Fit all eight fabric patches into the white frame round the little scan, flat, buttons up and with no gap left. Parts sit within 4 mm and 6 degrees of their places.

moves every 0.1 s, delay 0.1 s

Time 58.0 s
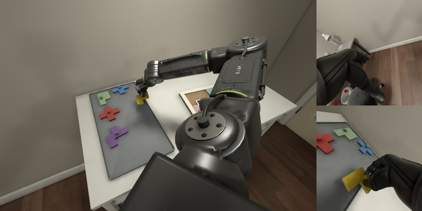C546 R486622389499600499446500584008t513531604i519553605m503550604r492534555l482533550e565550344 L402578169500600500587500451080t513510603i518411604m503410605r489410602l476412586e471567111 E439546

R585495504499538502500
R584497499499538502500
R584498494499539501500e534486463
R582499488500539502500
R581500484500539502500
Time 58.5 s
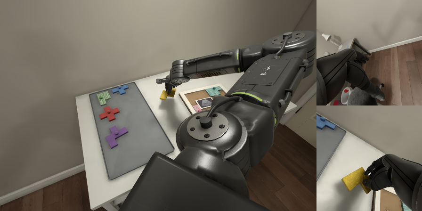C546 R519620390495600500495500600008t513531604i518553605m503550604r492534555l482533550e580543331 L402578169500600500587500451080t513510603i518411604m503410605r489410602l476412586e471567111 E439546

R579501479500538502500
R577503475500538501500
R575505471500538501500
R571507468500538501500e519497462
R561510469501534501500
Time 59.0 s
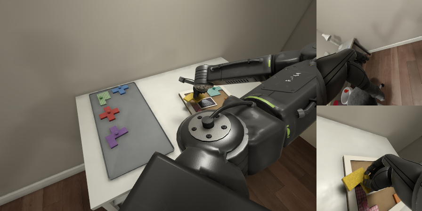C546 R553621382492600504551500586008t513531604i518553605m503550604r492534555l482533550e592538312 L402578169500600500587500451080t513510603i518411604m503410605r489410602l476412586e471567111 E439546

R549513472500528501500
R533515479500519500500
R520515487500512499500
R509511494
hold
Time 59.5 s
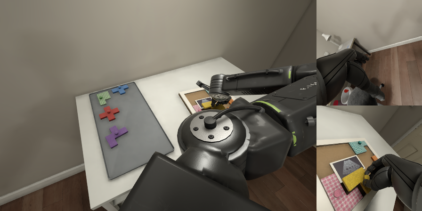C546 R569626373493599507575500566008t513531604i518553605m503550604r492534555l482533550e595540306 L402578169500600500587500451080t513510603i518411604m503410605r489410602l476412586e471567112 E439546

hold
hold
hold
R500501499501500501500
R500504499502500501500
R500506499503500502500
